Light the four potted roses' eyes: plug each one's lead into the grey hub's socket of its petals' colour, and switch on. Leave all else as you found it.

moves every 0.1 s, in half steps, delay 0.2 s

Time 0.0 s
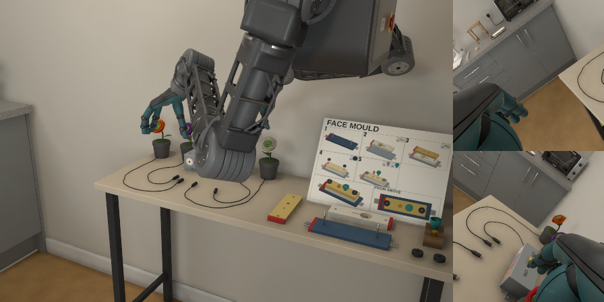C519 R523605621500600500411500545096t515488623i521606624m504606625r487607622e631538592 L457589542500600500589500455096t515512623i521394624m504394625r487393622e497570447

hold
Lm500502500
Li498500500m500519499r500511501
Li496500500m500544485r500542494
Li495500500m502554462r502563467
Lm502539457r503549448
Li498500500m502516470r502521457
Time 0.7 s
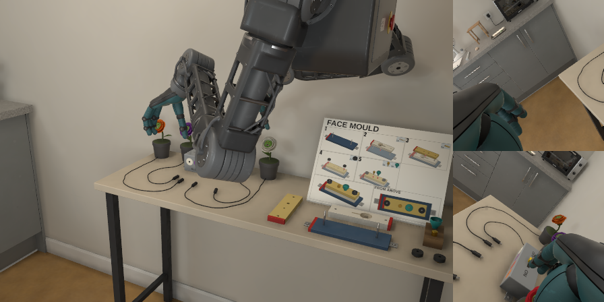C519 R523605621500600500411500545096t515488623i521606624m504606625r487607622e631538592 L457589542500600500589500455080t515512623i517394624m504440608r488439612e497570447

Lr501502478
Lm500501494r500500492
Lt500499500i500501500m500500496
R495490490 L494506489500496500500t500488501i500511501r500500499e494498486
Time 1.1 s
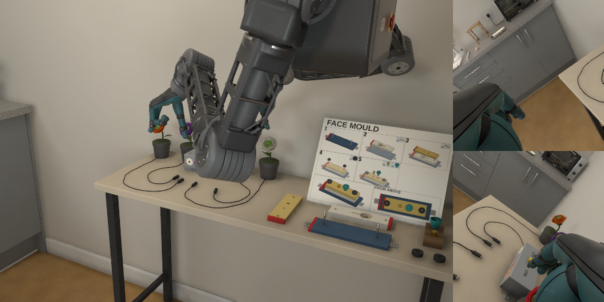C519 R523605621500600500411500545096t515488623i521606624m504606625r487607622e631538592 L457589542500600500589500455072t515512623i515395624m506456577r490460567e497570447

R486476477 L486514471503492500500t500485501i500513501e481496464
R475460459 L476522452504486501500t500487498i500515494e486498447
R469446445 L468530434507480501500t500489492i500514486e515506441
R464440433500496500500 L463536421508474500500t501488484i501513484e533510436
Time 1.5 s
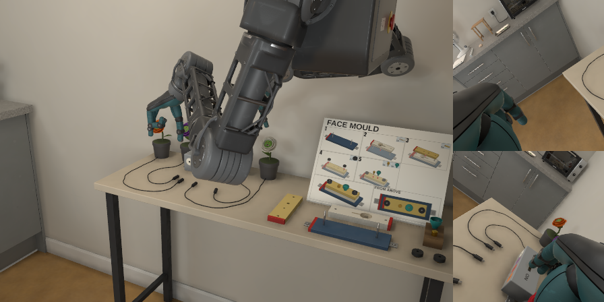C519 R521601618500600500411500545096t515488623i521606624m504606625r487607622e631539592 L455591538500600501591501459053t515499624i515407625m506456575r490460566e495570443

R456442423500490500500 L460540416507472501500t501490485i501510489e532504432
R450446418500484500500 L455540412509472502500t500489490i501510496e524498431
R450452415500480500500 L455542412509472502500t500489496i501510499
R451456414499480499500 L458542412507472501500t501488499i501505500
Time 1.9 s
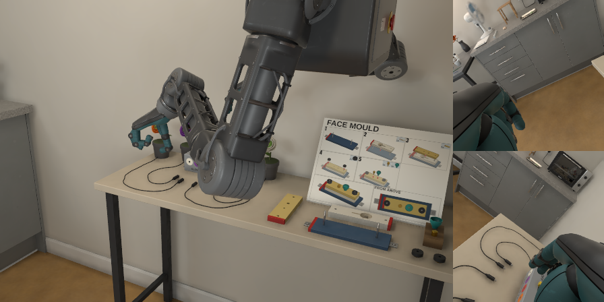C519 R512589603500600500409500540096t515488623i521606624m504606625r487607622e626542593 L446598521498600507597503477029t517485608i516425608m506456575r490460566e500571429

R450456415499480499500 L457540413507472501500i500505500
R448454414500478500500 L457540413509472502500t500502500i500503499m500500499r500500499
R448456411500478500500 L458542412509472502500t500495497i502512495m500500497r500500497e521486449
R450456412500478500500 L458542412509472502500t500501500i500501500m500500501r500499500
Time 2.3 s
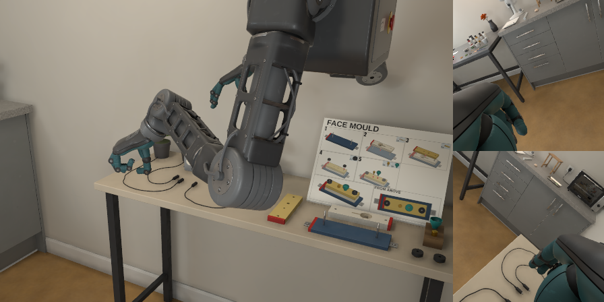C519 R501579584501600500403500526096t515488623i521606624m504606625r487607622e613548599 L437607502496599512600505498012t517472606i517433608m506456574r490460566e506570416

R448456414499478501500 L455540412507472501500t501498501m500500501r500500501
R450456415497480500500 L458542412507474501500
R448456414499480499500 L458542412509474502500
R447454412500478500500 L457540413509472502500e512492478
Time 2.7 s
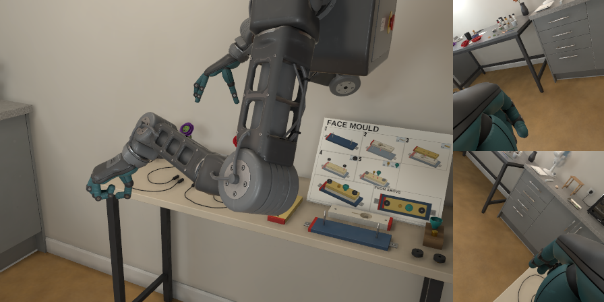C519 R490569565500600500401500510096t515488623i521606624m504606625r487607622e593556598 L428616483492598517598505519011t518472606i518436607m506456574r490460566e510567407

R448454414500478500500 L458540415507472501500e508494483
R453458418500480500500 L458542415507472501500e506496490
R456462423497482500500 L460542413509472502500e505496494
R464468438497484500500 L460542413509472502500
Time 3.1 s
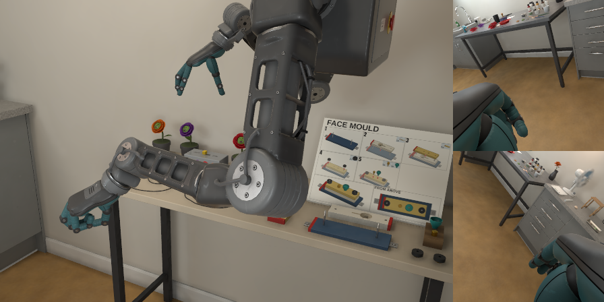C519 R479559546500600501400501494096t515488623i521606624m504606625r487607622e567562592 L418625464487597521592504539010t518471607i517435608m506456574r490460566e513565402

R473476455500488500500 L460542413507472501500
R486486474500494500500 L461538420507474501500
R494494489 L463534427507476501500
L471528439506480500500e486500504
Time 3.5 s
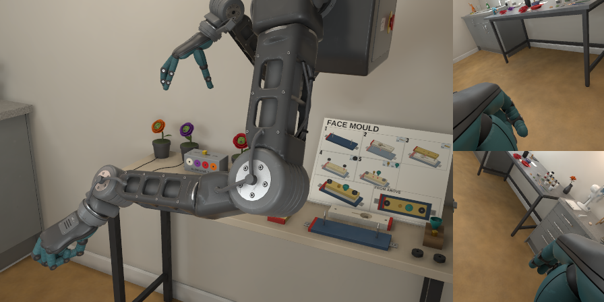C519 R472553534501600500401501484096t515488623i521606624m504606625r487607622e550561586 L409634445481595524582502558010t518471607i517435608m506456574r490460566e514565401

L479522457504486501500e487500502
L487512472501492501500
L495506490500496500500
hold
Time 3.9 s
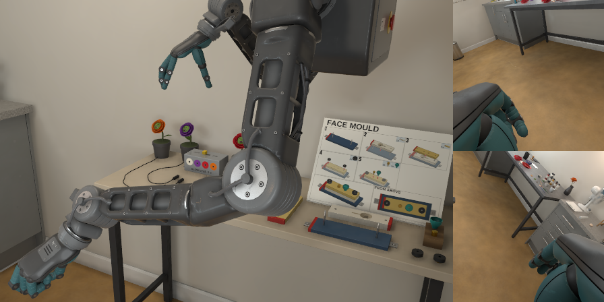C519 R472553533501600500401500484096t515488623i521606624m504606625r487607622e549560585 L403640433477594525574500568010t518471607i517435608m506456574r490460566e512565402

hold
hold
B500500498
B500500492
B500500483
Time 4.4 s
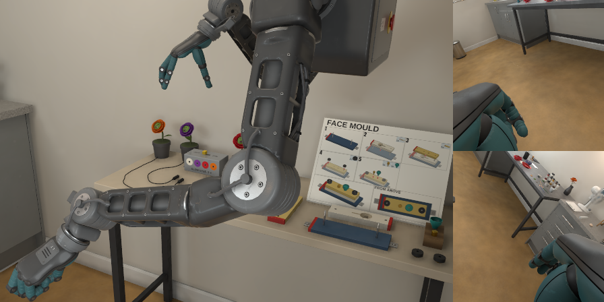C519 R472553533500600500401500484096t515488623i521606624m504606625r487607622e549560585 L403640433477594525573500568010t518471607i517435608m506456574r490460566e511565402

B500500474
B500500466
B500500459
B500500452
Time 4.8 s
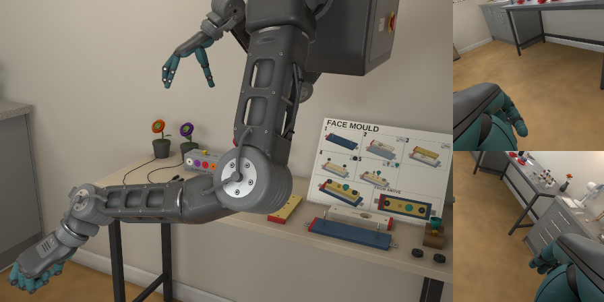C519 R474553537500600500401500488096t515488623i521606624m504606625r487607622e553560585 L400640440478594526576500565010t518471607i517435608m506456574r490460566e507565405

B500500445
B500500439
B500500434
B500500429
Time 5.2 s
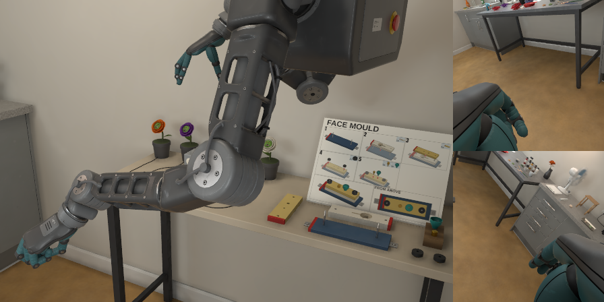C519 R482553549500600500400500503096t515488623i521606624m504606625r487607622e567560585 L395640463482594529584500554010t518471607i517435608m506456574r490460566e496565413

B500500425
B500500421
B500500419
B500500418
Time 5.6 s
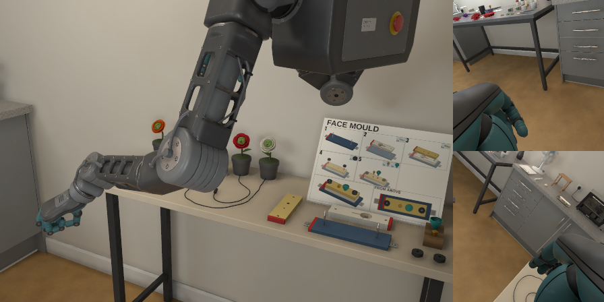C519 R496553564500600500403500524096t515488623i521606624m504606625r487607622e587560581 L393640498488594532594500534010t518471607i517435608m506456574r490460566e481565428

B500500418
B500500418
B500500419
B500500420
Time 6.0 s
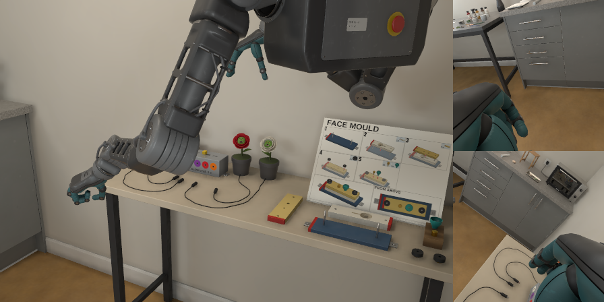C519 R516553577500600499412500547096t515488623i521606624m504606625r487607622e608561572 L400640539497594534599500510010t518471607i517435608m506456574r490460566e468565449

B500500423
B500500428
B500500433
B500500437
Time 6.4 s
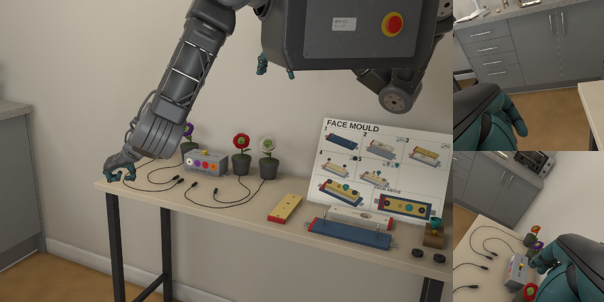C519 R541553585500600499427500569096t515488623i521606624m504606625r487607622e630561553 L419640580506594533599500483010t518471607i517435608m506456574r490460566e461565477

B500500443
B500500450
B500500457
B500500464
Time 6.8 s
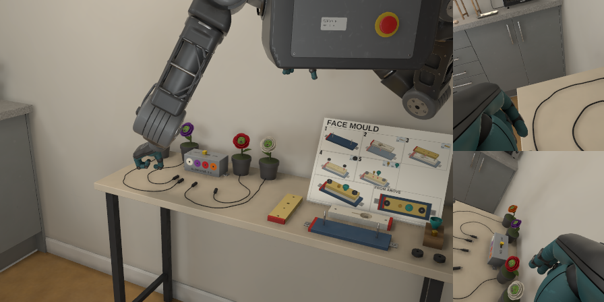C519 R559553587500600499441500581096t515488623i521606624m504606625r487607622e640561540 L438640604512594532594500466010t518471607i517435608m506456574r490460566e460565495

B500500472
B500500481
B500500489
hold
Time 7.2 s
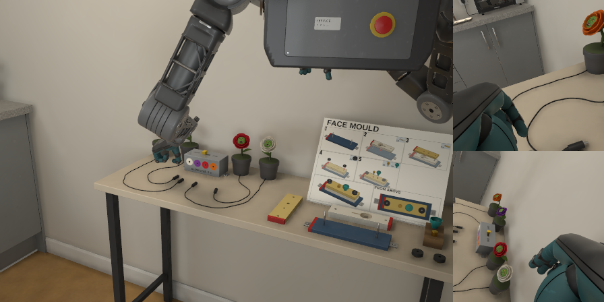C519 R568553586500600500449500586096t515488623i521606624m504606625r487607622e644560534 L450640614515594531590500457010t518471607i517435608m506456574r490460566e461565502

hold
hold
hold
hold
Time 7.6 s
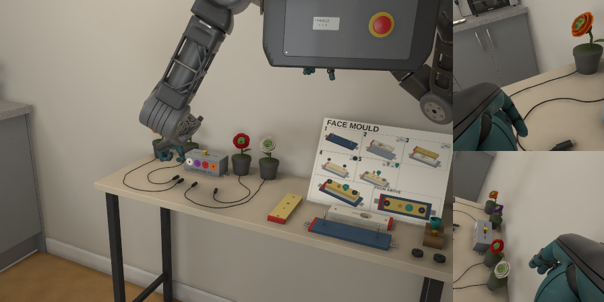C519 R570553586500600499451500587096t515488623i521606624m504606625r487607622e645560532 L452640616515594530589500455010t518471607i517435608m506456574r490460566e461565504

R500502500 L500502500
R500514500e500514500 L500514500e500514500
R500532500e500532500 L500532500e500532500
R500546500e501544499 L501546499e501544501
R500550500e503544494 L500550500e503544503
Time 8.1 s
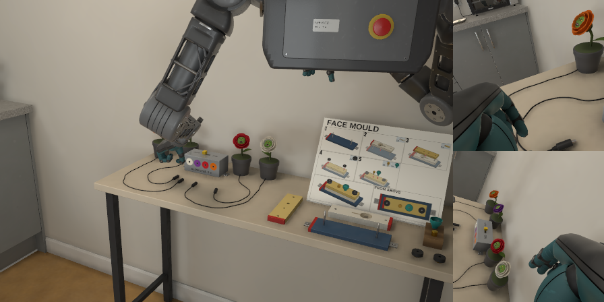C519 R570555586500600500451500587096t515488623i521606624m504606625r487607622e645561532 L452642616515594530589500455010t518471607i517435608m506456574r490460566e461566504

R500546500e503542494 L500546500e503542503
R500540500e500540500 L500538500e500540500
R500528500e496536507 L500526500e496538496
Le494520497
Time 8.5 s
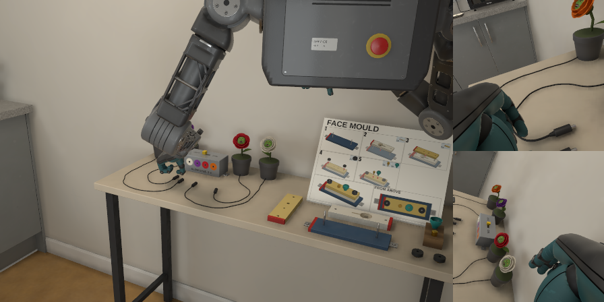C519 R570566586500600500451500587096t515488623i521606624m504606625r487607622e645571531 L452652616515594530589500455010t518471607i517435608m506456574r490460566e461576505

hold
R500498500
hold
hold
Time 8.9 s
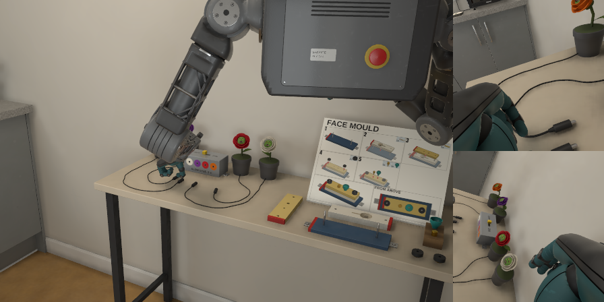C519 R570568586500600500451500587096t515488623i521606624m504606625r487607622e645576532 L452655616515594530589500455010t518471607i517435608m506456574r490460566e461580504

L506510511
L513518525
L517524529500502500500
L516524527
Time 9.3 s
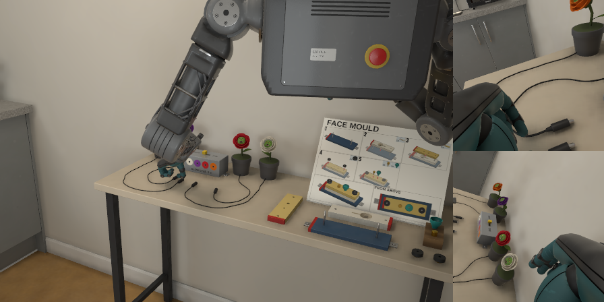C519 R570568586500600499451500587096t515488623i521606624m504606625r487607622e645575532 L453656618515594530589500455010t518471607i517435608m506456574r490460566e461581505

L510524519
L506524511
L502524504
L500522500
